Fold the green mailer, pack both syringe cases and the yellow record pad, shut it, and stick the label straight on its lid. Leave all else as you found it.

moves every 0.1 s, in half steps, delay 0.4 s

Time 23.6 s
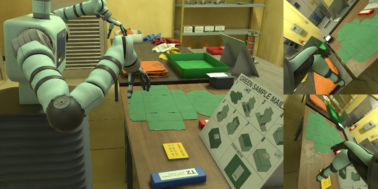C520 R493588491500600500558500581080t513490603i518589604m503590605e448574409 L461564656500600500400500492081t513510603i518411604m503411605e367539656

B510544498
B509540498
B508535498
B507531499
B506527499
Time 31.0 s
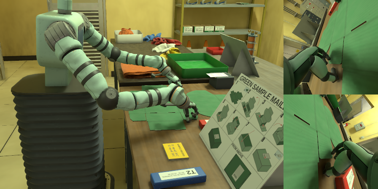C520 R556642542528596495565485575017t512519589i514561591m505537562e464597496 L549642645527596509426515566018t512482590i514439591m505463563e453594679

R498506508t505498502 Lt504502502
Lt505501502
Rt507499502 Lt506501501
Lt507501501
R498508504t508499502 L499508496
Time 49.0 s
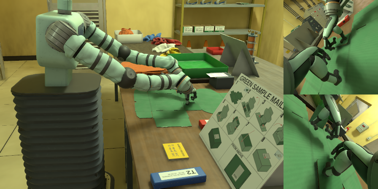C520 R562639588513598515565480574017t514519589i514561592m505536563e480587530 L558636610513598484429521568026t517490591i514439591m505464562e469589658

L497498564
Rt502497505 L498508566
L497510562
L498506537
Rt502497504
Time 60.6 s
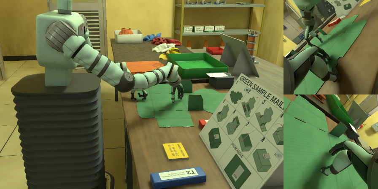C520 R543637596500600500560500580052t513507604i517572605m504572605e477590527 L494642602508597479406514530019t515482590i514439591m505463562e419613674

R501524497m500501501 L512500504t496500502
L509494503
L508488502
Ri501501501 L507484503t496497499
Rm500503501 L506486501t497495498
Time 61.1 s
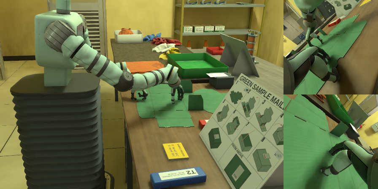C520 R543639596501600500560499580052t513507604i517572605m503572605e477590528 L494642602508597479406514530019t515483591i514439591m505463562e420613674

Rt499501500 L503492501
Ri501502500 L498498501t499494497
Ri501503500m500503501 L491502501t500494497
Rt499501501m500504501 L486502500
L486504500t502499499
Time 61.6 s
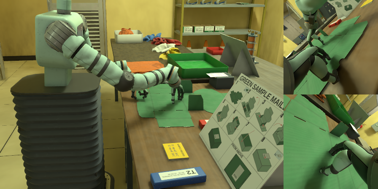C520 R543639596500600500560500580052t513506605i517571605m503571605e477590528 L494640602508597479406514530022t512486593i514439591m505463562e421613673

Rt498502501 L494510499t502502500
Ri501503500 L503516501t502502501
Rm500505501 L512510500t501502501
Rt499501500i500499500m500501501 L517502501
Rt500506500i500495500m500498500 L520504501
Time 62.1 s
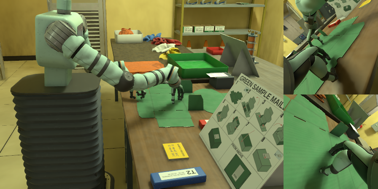C520 R543639596500600500560499580052t513506605i518571605m504571605e477590528 L492640602509597479406515530016t511480590i514439591m505463562e418613674

Rt500512499i500491500m500496500 L520502501
Rt500513499 L516490502
Rt500512499 L513480501
Rt500510500i500494500m500498500 L512472500505498497500
Rt500508500i500496500m500499500 L514468500507498493500t497497499
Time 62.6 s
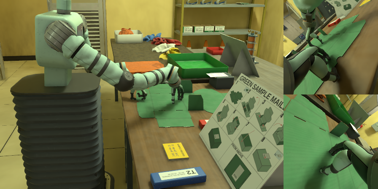C520 R543639596500600500560500580052t513506605i518571605m503571605e477590528 L493642602508597479406515530018t514482590i514439591m505463562e419613674

Rt500506500i500497500m500501500 L519466500511500491500t497496498
Rt500504500i500498500 L522466500513500491500t496495497
Rt500503500i500498500 L517476501508498495500t496493496
Rt500502500i500499500m500502500 Lt500499499
hold
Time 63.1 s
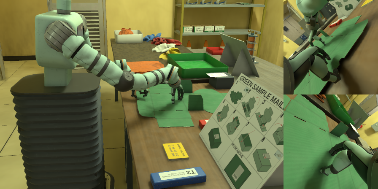C520 R543639596500600500560500580051t513506605i517571605m503569605e477590528 L495638603510598481406515529022t516486592i514439591m505463562e421613672

Rt500502500
Ri500500501
hold
hold
Rt500501500i500501500
L504500499
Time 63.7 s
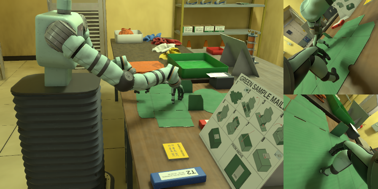C520 R543639596500600500560500580052t513506604i517571605m503570604e477590528 L498632603515598488406518530018t513482590i514439591m505463562e424613670

L506500498
L504500499
hold
hold
hold
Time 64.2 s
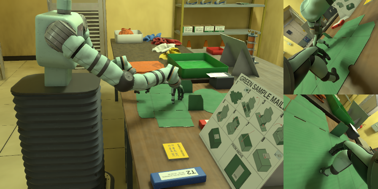C520 R543639596500600501560499580052t513505604i517571605m503571605e477590528 L498633603515598488406518530018t513482590i514439591m505463562e424613670

L477516498492502505500
L455530496486502511500
L461528499488502510500e467496519
L481524500e484494515
L497520499497500502500
L504518499
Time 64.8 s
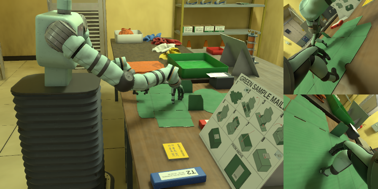C520 R543639596500600501560499580053t513505604i518571605m503571604e477590528 L495635602512598484406517530018t513482590i514439591m505463562e422613671

L507516500
L507514500
L510508501
L514506500
L517506501t500501502
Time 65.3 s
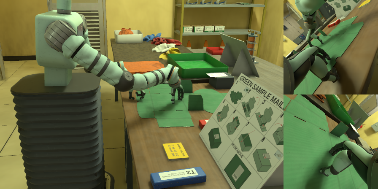C520 R543639596500600501560499580053t513505604i517571605m503571604e477590528 L491641602509597479406515529018t513482590i514439591m505463562e417613674

L518506502
L518506502t499501502
L517506501t498501502
L514500500
L512494500t496498501
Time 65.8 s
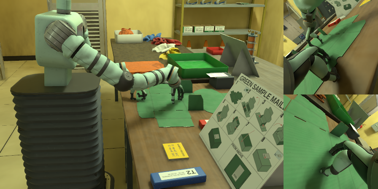C520 R543639596500600501560499580053t513506604i517571605m503571605e477590528 L493642602508597479406514529018t515482589i514439591m505463562e419613674

L509488499
L507484500t496496499
L506488501t496495498
Lt496494497
L498500501t496493497
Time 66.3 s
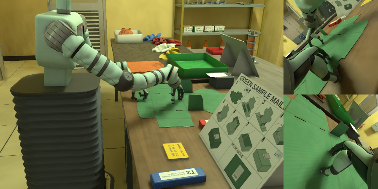C520 R543639596500600501560499580052t513506604i517571605m503571605e477590528 L495641602508597479406514529022t516486593i514439591m505463562e421612674

L491502501t496493497
L486502500t498494497
L486504500
L494510499t502501500
L502516499t503503501
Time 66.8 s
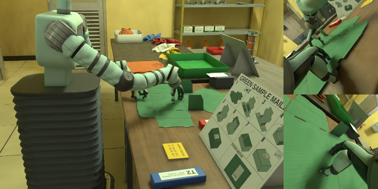C520 R543639596500600501560499580052t513506604i517571605m503571604e477590528 L494640602509597479406515529020t513484591i514439591m505463562e421612674

L510512501
L517504501t501502501
L520504501
L520500501t500501502
L517492501t499501502
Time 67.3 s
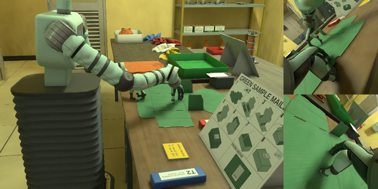C520 R543639596500600501560499580052t513506604i517571605m503571604e477590528 L492642602509597479406515529017t513481589i514439591m505463562e418613674

L514482500502500499500t498499501
L514472500505500497500
L514470500507498493500t497496498
L519466500511498491500t496494497
L522466500512500492500t496492496
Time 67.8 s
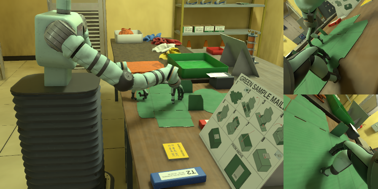C520 R543639596500600500560499580052t513506604i517571605m503571605e477590528 L495641603508597479406514530022t516486593i514439591m505463562e421612674

L516478499508500495500
Lt500499499
Lt501501500
hold
hold
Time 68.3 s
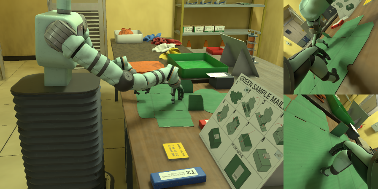C520 R543639596500600501560499580052t513506604i517571605m503571604e477590528 L498633603515598487406518530018t513482590i514439591m505463562e424613671

L476514499493500507500e481498515
L454530499484502513500
L464530500487502509500
L483524499493500504500
L496520498498500504500
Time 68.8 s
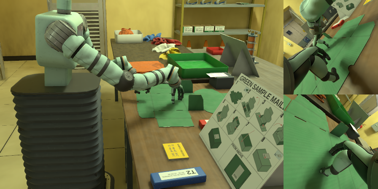C520 R543639596500600501560499580053t513505604i517571605m503571604e477590528 L498633603515598487406518530018t513482590i514439591m505463562e425613671

L503516498
L507516500
L507514500
L510508501
L514506500t500501501
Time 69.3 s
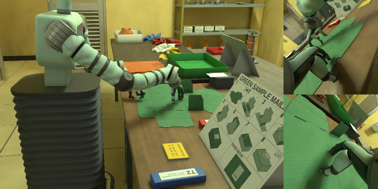C520 R543639596500600501560499580052t513506604i517571605m503571604e477590528 L490640602509597479406515529018t514482590i514439591m505463562e418613674

L519506500
L520506501t499501502
L518506502
L518506502t498501502
L514500500t497500502
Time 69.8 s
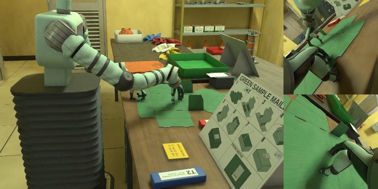C520 R543639596500600501560499580052t513506604i517572605m503571604e477590528 L492642602508598479405514530018t515482589i514439591m505463562e419612674

L510494501
L507488500t496497500
L506484501t496496499
Lt496495498
L503494501t496494497
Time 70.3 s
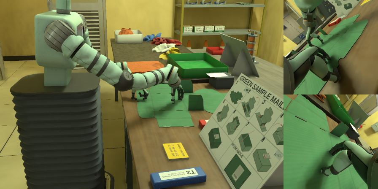C520 R543639596500600500560499580052t512506604i517572605m503572605e477590528 L495642602508598479405514530021t516485592i514439591m505463562e421612674

L496498501
L491502501t497493497
L486504500t500496498
L484506498t502501500
L493510500
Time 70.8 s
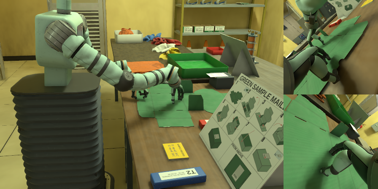C520 R543639596500600501560499580052t513506604i517571605m503571604e477590528 L495640602508597479405514529021t513485592i514439591m505463562e421612674

L503514501
L512512500
L516504499
L519504500t500501501
L520502501
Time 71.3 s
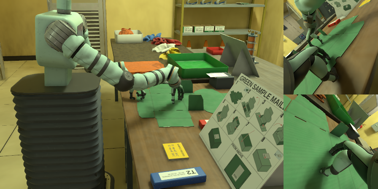C520 R543639596500600501560499580052t513506604i517571605m503571604e477590528 L491641602508597479406514529017t513481590i514439591m505463562e418613674

L516492502t500501502
L514480500t499499501
L514472500504500495500t498498500
L514470500507498493500t498496498
L517466501511498491500t497494497
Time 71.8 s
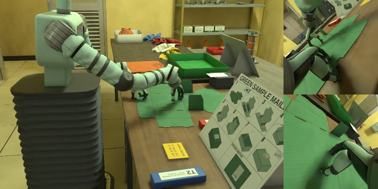C520 R543639596500600500560499580052t513506604i517572605m503571604e477590528 L494642603508598479405514530020t515484591i514439591m505463562e421612674

L519466500512500490500t496493496e523498492
L517476501508500495500t496491496
Lt499498499
Lt501501500
Lt501502501
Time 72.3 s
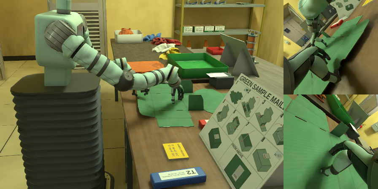C520 R543639596500600500560499580052t513506604i517572605m503571605e477590528 L496635603513598484406517530024t516488593i514439591m505463562e423613672

hold
hold
L476516496492500505500
L455530496486502511500
L463528498488502510500
L481524500
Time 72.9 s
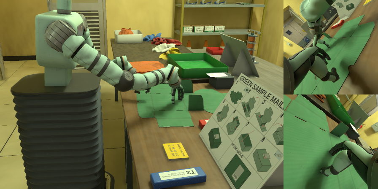C520 R544639596500600501560499580052t513506604i517571605m503571604e477590528 L498633603515598488406518530018t514482590i514439591m505463562e425612672

L496520501497500502500
L503518498
L506518498
L507514500
L510508501
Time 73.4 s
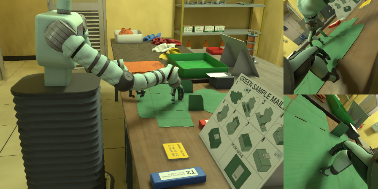C520 R543639596500600501560499580052t513506604i517571605m503571604e477590528 L490639602509598480406515530018t514482591i514439591m505463562e418613674

L516508502
L520506501
L522506500
L520506501
L518506502t498501502
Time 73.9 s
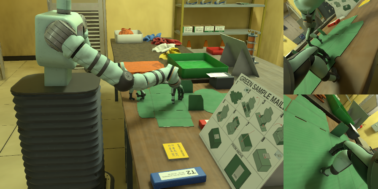C520 R543639596500600500560499580052t513506604i517572605m503571604e477590528 L491642602508597479406515530018t514482590i514439591m505463562e418613674

L516500502
L510494501t496498501
L507488500t495497500
L504484499t495496499
Lt495495498
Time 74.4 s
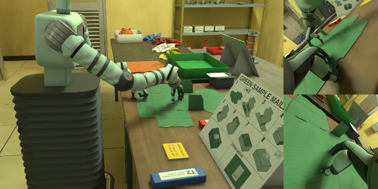C520 R543639596501600500560499580052t512507604i517572605m503572605e477590528 L495642603508597479406514530020t516484590i514439591m505463562e421612674

L503494501
L497498502t497494497
L491502501
L484504498t501498499
L484504498t502501500
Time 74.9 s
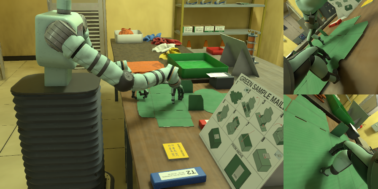C520 R543639596500600501560499580052t513506604i517572605m503571604e477590528 L495640602508597479406514529022t514486592i514439591m505463562e421612674

L493510500
L503516501e503498505
L512510500t501501500
L517504501t501501501
L519504500
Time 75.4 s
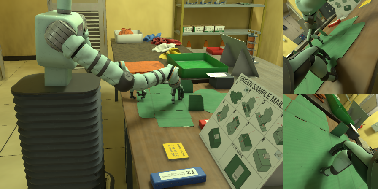C520 R543639596500600501560499580052t513506604i517571605m503571604e477590528 L492640602509597479406515529017t512481590i514439591m505463562e418613674

L519502500
L514492500t499501502
L513480501502500499500
L513472501505500497500t498498500
L514470500507498493500t497497498
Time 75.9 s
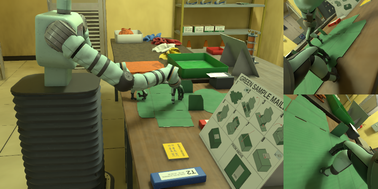C520 R543639596500600501560499580052t513506604i517572605m503571604e477590528 L494642602508597479406515530018t514482589i514439591m505463562e421612674

L517468501511498491500t497495497
L519466500513498491500t496493496
L517476501508500495500t495492496
Lt499498499
Lt501501500
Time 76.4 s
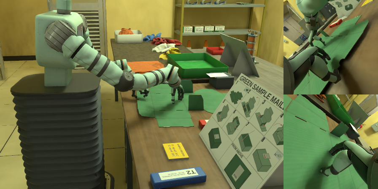C520 R543639596500600500560499580052t513506604i517572605m503571604e477590528 L496637603511598482406516529023t516487593i514439591m505463562e423612673

Lt502502501
L502498499
hold
L502494499
L502472499
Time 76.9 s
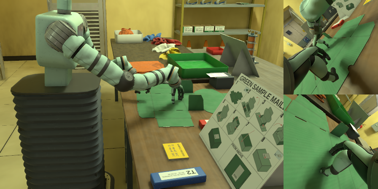C520 R544639596500600501560499580052t513506604i517571605m504571604e477590528 L498633603515598488406518530017t513481590i514439591m505463562e425612672

L504456499498500501500
L516482502491502508500
L522518505483504514500
L488542503488504510500
L450552499
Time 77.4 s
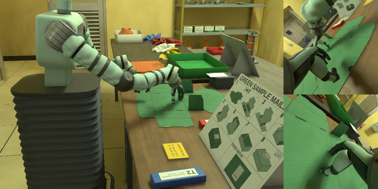C520 R544639596500600501560499580052t513506604i517571605m503571604e477590528 L498630603515598488406518530019t514482591i514439591m505463562e426612671

L450548497
L473538499
L490526499500500500500
L500516500
L503512501e503496505
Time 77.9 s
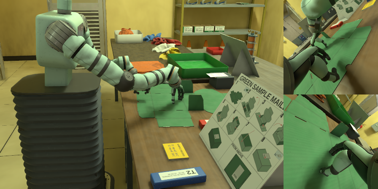C520 R544639596500600501560499580052t513505604i517571605m504571604e477590528 L497634603508598479406514531019t514482591i514439591m505463562e422612674

L504510499
L510508501
L516506499t499500501
L521506499
L522506500
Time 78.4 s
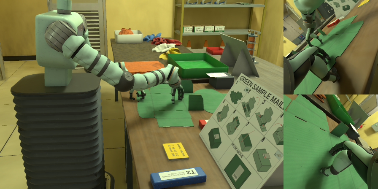C520 R543639596500600501560499580052t513506604i517572605m503571604e477590528 L491642603508597479406515531019t514482590i514439591m505463562e418613675

L520506501t498501502
L520506501t497500501
L519502500t496498501
L516496499t495497500
L513488501t494495499
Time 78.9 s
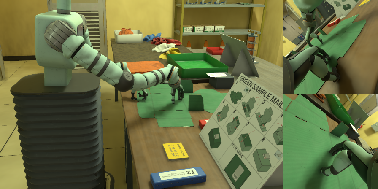C520 R543639596500600500560499580052t513506604i517572605m503572605e477590528 L494642603508597479406514531019t516483590i514439591m505463562e421612674

L510486501t494493498
L510488501t494492497
L508494502t494491496
L500500500t495489495
L491502501t495489495
